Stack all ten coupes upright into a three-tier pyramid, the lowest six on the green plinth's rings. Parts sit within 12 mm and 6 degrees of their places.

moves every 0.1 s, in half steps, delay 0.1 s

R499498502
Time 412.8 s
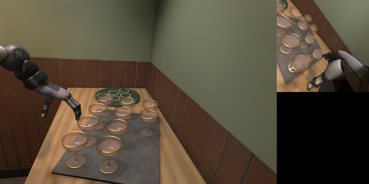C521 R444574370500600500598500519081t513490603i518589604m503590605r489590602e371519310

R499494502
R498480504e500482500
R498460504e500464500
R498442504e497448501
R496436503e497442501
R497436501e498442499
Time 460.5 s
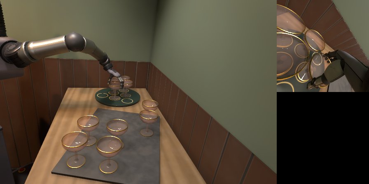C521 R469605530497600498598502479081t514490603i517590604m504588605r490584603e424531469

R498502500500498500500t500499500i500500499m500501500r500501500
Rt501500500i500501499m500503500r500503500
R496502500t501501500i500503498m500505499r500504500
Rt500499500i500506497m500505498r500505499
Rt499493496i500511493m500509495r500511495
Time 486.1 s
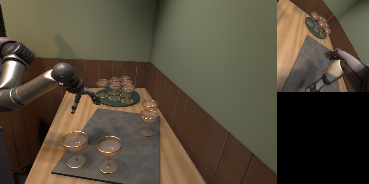C521 R449592413500600501560499580081t513481599i518598599m503598601r490598598e374583407

R505508352498526500500e513458485
R504510362498520500500e523454488
R502514386498514500500
R502516416
R502512452
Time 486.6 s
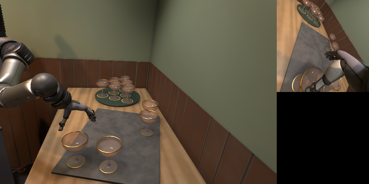C521 R449594385500600501572499570081t513481599i518598599m503598601r490598598e377575405

hold
hold
hold
hold
hold
R500520502
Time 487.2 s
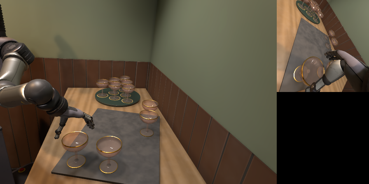C521 R449596381500600500572500569081t513481599i518598599m503598601r490598598e378574405

R500542504t500503501i500497502m500495502r500496503
R500556502t500504502i500496503m500494503r500495503
R500556504i500496503r500495503
R500542504t500503502i500494504m500496503r500494503
Rt500503501i500493503m500496502r500494502
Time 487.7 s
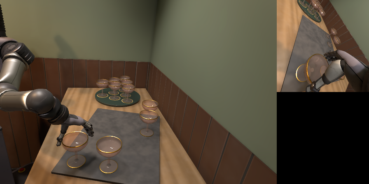C521 R450605381500600500572500569081t513484601i518594602m503592604r490593601e377577405

R500510504500500500500t500504502i500493503m500495501r500494501
R500504502i500499500m500494500r500495500
Rt500501500m500495500r500495500
R500504502t500501500m500494500r500495500
Rm500494500r500495500
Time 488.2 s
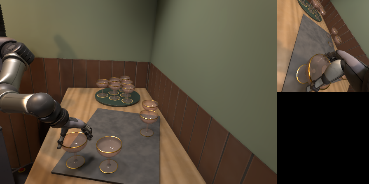C521 R450606381500600500572500569081t513484601i518590604m503585605r490584602e377578406

Rm500494500r500495500
Rt500505502i500497501m500499500r500498500
Rt500517505i500491503m500496501
Rt500528505i499485504m500493501r500497500
Rt500531504i499484503m500491500r500496501
R500498502m500490500r500494501
R502478506i499484503m501488500e506496500
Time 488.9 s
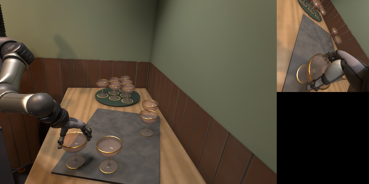C521 R449606381500600500572500569081t514489603i518587605m503584605r489582602e377578406

R503450514t499525503e506490498
R505418538500502500500t497524502m501485500e502490496
R507398567500504500500e500490496
R511396597500508500500e498500500
R515408619500512500500e500506502
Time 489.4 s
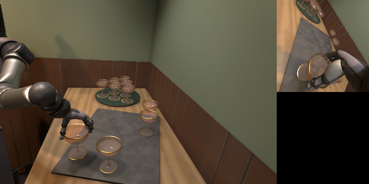C521 R450594386500600500573500568081t515490603i518587604m503585605r489583602e377576405

R520426634500516500500t495524502r502493501e504514506
R522440642502516500500e508512507
R521448648502516500500e515510509
R521456652502516500500e521506510
R521462654502516500500t495524502e529500510
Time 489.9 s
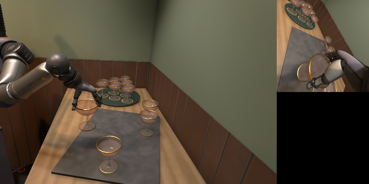C521 R455581412500600500580501561081t514490603i518588604m503585605r489583602e378579406

R523468654502518500500e537492511
R523472654502518500500e543484511
R523474654502518500500e551478514
R523478654500516500500
R523480654500516500500t495523502
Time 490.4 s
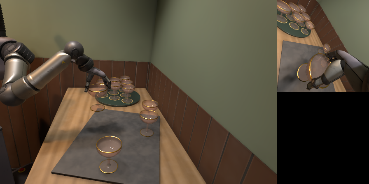C521 R459575441499600500586501551081t513490603i518588604m503585605r489584602e387576409

R523482656500516502500
R523484656502518500500
R521486656502518500500
R521486654502518500500
R521488654502516500500
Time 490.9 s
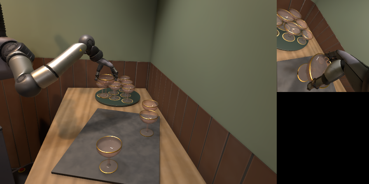C521 R464572471498600500591501540081t512490603i518588604m503585605r489584602e402565415

R523488654502516500500
R523490656500516500500
R521492654500518500500
R521492656500518498500
R521494654500518498500
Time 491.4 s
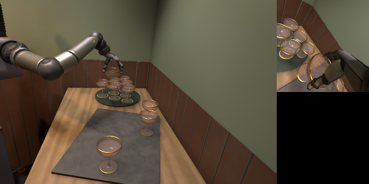C521 R469571501498600500595502530081t512490603i518588604m503585605r489584602e417550432

R521494654500516498500t496522502i498483504m502484500r502492501
R521494654502516498500
R521496654502516498500
R521494654502516498500
R519496650500512500500
